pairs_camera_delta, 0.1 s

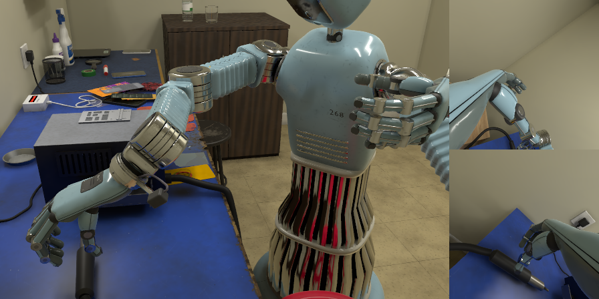R -250 173 705, 3 86 50, -98 13 -17, 46, tips 16 58 127, 25 120 127, 6 120 127, -11 121 122, -27 124 106. L 196 -79 586, -95 -21 21, 28 -43 85, 108, tips 16 -23 126, 25 -155 127, 7 -155 127, -11 -156 122, -28 -156 103. Camera 535, 1 -90 -44

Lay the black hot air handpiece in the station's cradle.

R: position x=+8 y=+23 z=+10 rotation rx=+3.5 ry=-1.1 rz=+1.1 grip=+1 thumb thumb_x=+0 thumb_y=-1 thumb_z=+0 index index_x=+0 index_y=+0 index_z=+0 middle middle_x=+0 middle_y=+0 middle_z=+0 ring ring_x=+0 ring_y=+0 ring_z=+0 little little_x=+0 little_y=+0 little_z=+0 | L: position x=+1 y=+0 z=+0
